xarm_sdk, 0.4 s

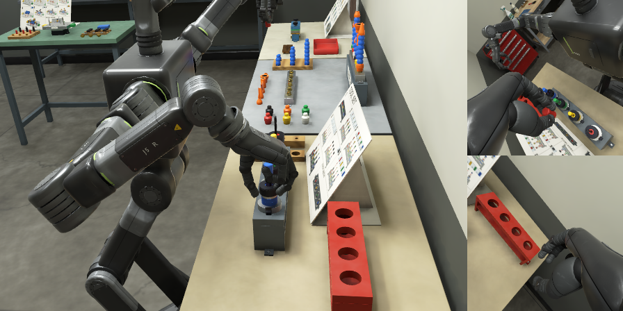R 327 -449 344, 0 -1 -100, 94 34 0, 30, tips 15 24 124, 24 70 126, 6 69 125, -10 41 66, -22 39 60. L 285 152 528, 0 0 -100, 36 93 0, 4, tips 14 -35 124, 24 -53 126, 6 -57 125, -10 -43 56, -22 -42 51. Base. Camera 410 -1243 832, -16 87 -46, 99 14 -7
right.set_servo_cartesian([327.0, -449.4, 343.7, -179.9, 0.3, 109.8])
right.set_gripper_position(267)
right.move_thumb(14.5, 24.1, 124.2)
right.move_index(24.2, 69.6, 125.5)
right.move_middle(5.9, 68.9, 124.9)
right.move_ring(-10.2, 40.5, 65.7)
right.move_little(-21.5, 39.0, 59.6)
left.set_servo_cartesian([284.9, 152.1, 527.5, 179.9, -0.2, 158.9])
left.set_gripper_position(38)
left.move_thumb(14.3, -35.4, 124.5)
left.move_index(24.5, -52.9, 126.2)
left.move_middle(5.5, -56.7, 125.1)
left.move_ring(-10.1, -42.5, 55.7)
left.move_little(-21.7, -41.6, 50.9)
base.move(0.0, 0.0, 0.0)

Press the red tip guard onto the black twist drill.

right.set_servo_cartesian([327.8, -449.0, 343.4, -179.9, 0.3, 109.8])
right.set_gripper_position(269)
right.move_thumb(15.0, 23.4, 124.2)
right.move_index(24.1, 70.0, 125.3)
right.move_middle(5.8, 68.4, 124.6)
right.move_ring(-10.3, 40.6, 66.2)
right.move_little(-21.3, 39.1, 59.6)
left.set_servo_cartesian([300.5, 151.1, 433.3, 179.8, -0.3, 159.4])
left.set_gripper_position(0)
left.move_thumb(17.1, -50.8, 119.5)
left.move_index(21.5, -43.2, 122.5)
left.move_middle(5.5, -49.6, 122.0)
left.move_ring(-10.2, -42.8, 55.4)
left.move_little(-21.1, -41.3, 51.2)
base.move(0.1, -0.2, 0.0)
